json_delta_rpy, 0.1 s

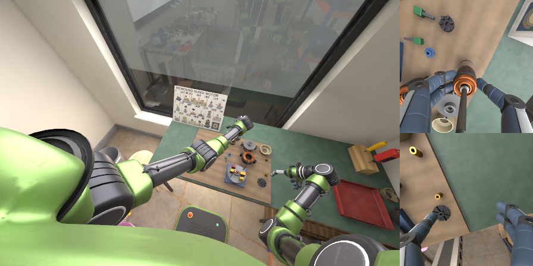R 454 -387 109, -1 -3 -100, -26 -96 3, 108, tips 0 -63 145, 12 62 146, -12 62 146. L 687 -66 104, -2 0 -100, 97 26 -2, 33, tips 0 24 144, 12 -26 146, -12 -26 146. Base. Camera 104 19 911, 54 17 -82, 29 -96 0

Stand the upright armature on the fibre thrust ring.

{"right": {"grip": 0.86}, "left": {"position": {"x": -5.0, "y": -1.2, "z": 9.8}, "grip": 0.15}}
